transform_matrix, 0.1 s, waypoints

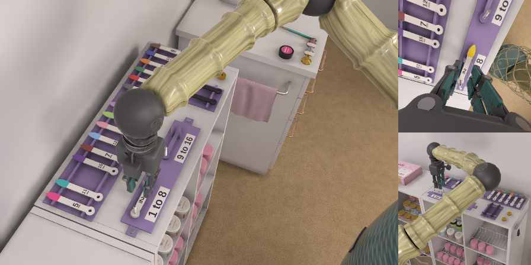R 621 197 76, 0 0 -100, -93 -36 0, 24. Camera 289 515 862, 33 -51 -79, -77 -63 9
matrix: 0.361 -0.933 0.001 0.621 -0.933 -0.361 -0.001 0.197 0.001 0.000 -1.000 0.076; gripper: 0.024

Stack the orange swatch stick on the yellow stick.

matrix: 0.421 -0.907 0.001 0.633 -0.907 -0.421 -0.001 0.181 0.001 0.000 -1.000 0.080
